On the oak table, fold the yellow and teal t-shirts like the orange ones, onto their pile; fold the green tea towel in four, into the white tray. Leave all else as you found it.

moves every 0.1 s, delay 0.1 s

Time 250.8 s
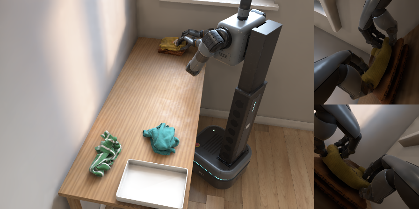C543 R563791769436575516425434508023t517528623i525567625m506568624r486563621e686760717 L554790742436575517544554428023t517471623i525432625m506433624r486437621e567766630

R515498494499501496500t500499500 L515498495499500496500r500501500
R513497495499501496500 L512498495498501496500
R511497495498501496500t500495500i500503500m500503500r499508500 L510497496498502496500
R509495494498502496500 L507496495499502496500
R509493494498502495500 L507494494499502495500e498502495
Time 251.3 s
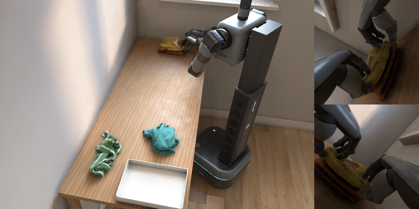C543 R570790767442580516421440512027t517525623i526569625m506569624r486566621e696752721 L561789739442580516546548426023t517472624i525432625m506433624r486438621e570767628

R509491493499502495500 L507492494498502495500
R508489493499502496500 L506489494498502496500t500506500i500497500m500497501r499491500
R507488492498502496500 L504488494498502496500
R505486491498502495500 L503486493499502495500i500498500m500497500
R504484491498502495500 L502485492499502495500
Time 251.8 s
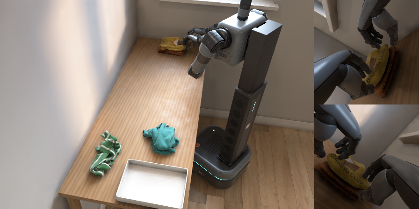C543 R575784763450585516416448517031t517523623i526570625m506571624r485570621e702733733 L565784736450585516547542422030t517476624i526430625m506430625r485430621e570768625

R504483491498502495500e498446525 L501483492498503495500
R503486493499502496500e496457518 L500486494
R502493498e498479508 L500493497499501499500
Re499496502 L500499500500500499500
hold
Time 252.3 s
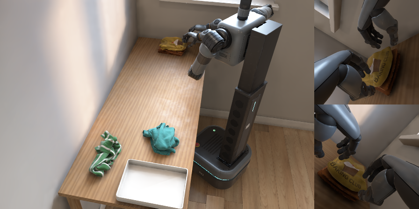C543 R577778759456588516414453520031t517523623i526570625m506571624r485570621e701716740 L565778733455588516547538420032t517477624i526429625m506429624r485429621e570769624

hold
L500500499
hold
R499500499
hold
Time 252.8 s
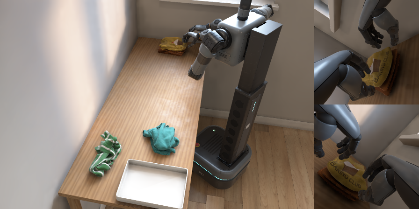C543 R577778760456588516414453520031t517523623i526570625m506571624r485570621e701717740 L566778733456588516547538420032t517477624i526429625m506429624r485429621e570769624

hold
hold
R493502499500501500500 L492495490500500497500i500499500e484497494
R485505498499501500500 L483490480499500494500t500501500m500499500r500499500e469495487
R480506498499501500500 L479488476499500493500e468495483
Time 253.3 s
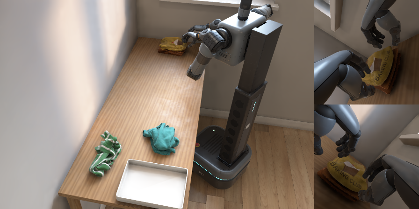C543 R575779759456588516414453521031t517523623i526570625m506571624r485570621e700717741 L564776730458589516548536420032t517477624i526429625m506429624r485429621e567769623

R479506498499501500500 L479488476500500493500t500502500i500498500m500498500r500498500e480498481
R481505499 L480488476500500493500e489501479
R484505499499501500500 L482488476499500493500t500502500m500498500e493501479
R484505499499502501500 L482488476499500494500r500499500
R482506499 L481488476499500494500t500502500i500499500r500499500
